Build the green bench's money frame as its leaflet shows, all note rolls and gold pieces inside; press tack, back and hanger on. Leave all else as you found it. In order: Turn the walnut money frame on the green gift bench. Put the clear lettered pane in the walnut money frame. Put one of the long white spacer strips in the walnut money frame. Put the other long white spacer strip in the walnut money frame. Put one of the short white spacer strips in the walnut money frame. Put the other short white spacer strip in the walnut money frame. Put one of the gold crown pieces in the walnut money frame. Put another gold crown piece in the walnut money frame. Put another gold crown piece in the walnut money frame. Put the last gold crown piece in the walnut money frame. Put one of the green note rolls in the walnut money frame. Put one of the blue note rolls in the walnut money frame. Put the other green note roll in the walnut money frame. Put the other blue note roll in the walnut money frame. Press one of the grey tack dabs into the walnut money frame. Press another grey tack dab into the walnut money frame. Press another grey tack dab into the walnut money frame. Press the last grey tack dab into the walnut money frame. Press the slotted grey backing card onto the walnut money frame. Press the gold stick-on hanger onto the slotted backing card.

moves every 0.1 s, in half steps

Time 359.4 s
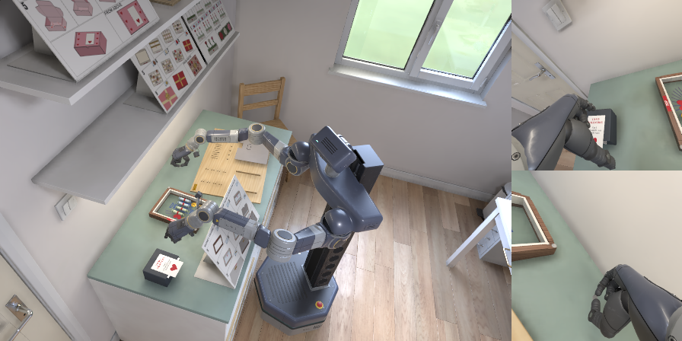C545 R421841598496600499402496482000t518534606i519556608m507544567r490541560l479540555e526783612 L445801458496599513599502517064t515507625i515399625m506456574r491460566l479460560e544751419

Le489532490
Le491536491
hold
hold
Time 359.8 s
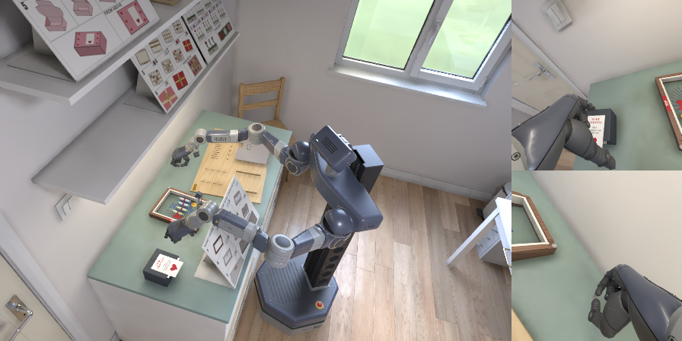C545 R421841598496600499402496482000t518534606i519556608m507544567r490541560l479540555e526782612 L445802458496599513599502517064t515507625i515399625m506456574r491460566l479460560e543756417

hold
hold
hold
B501501501
B505507510
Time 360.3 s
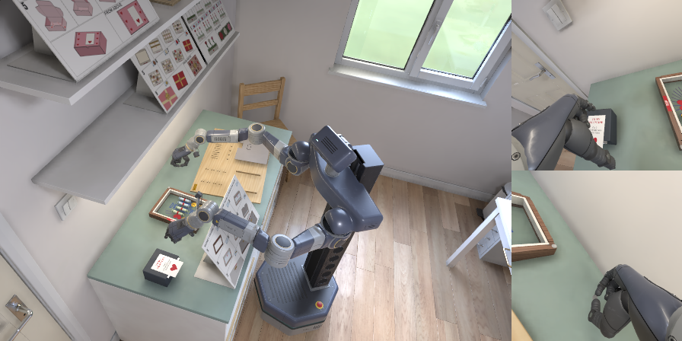C545 R421841597496600499402496482000t518534606i519556608m507544567r490541560l479540555e526782612 L445801457496599513598502517064t515507625i515399625m506456574r491460566l479460560e543756417

B513517527
B522529545
R499496484 B528538556
B529540559
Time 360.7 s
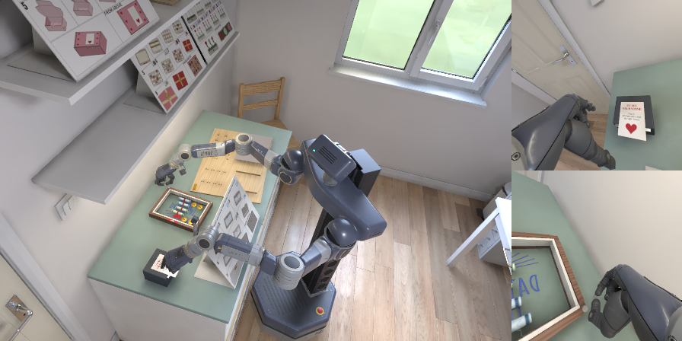C545 R404841553496600499405496468000t518534606i519556608m507544567r490541560l479540555e509782587 L448802418494599512595502531064t515507625i515399625m506456574r491460566l479460560e550756396

B526537555
B521529544
B513517526
hold
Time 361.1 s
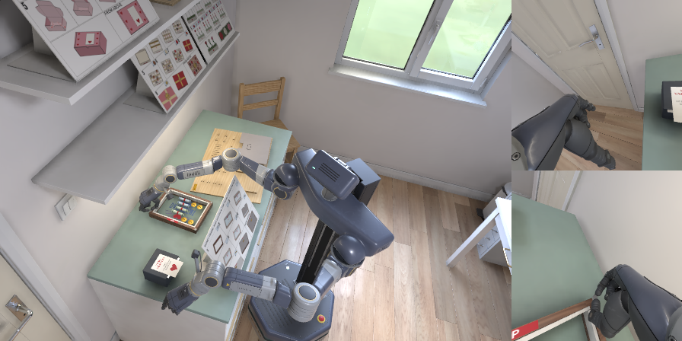C545 R397840516496600499409496458000t518534606i519556608m507544567r490541560l479540555e495782559 L455802387492599512591502542064t515507625i515399625m506456574r491460566l479460560e560756374

hold
hold
hold
hold
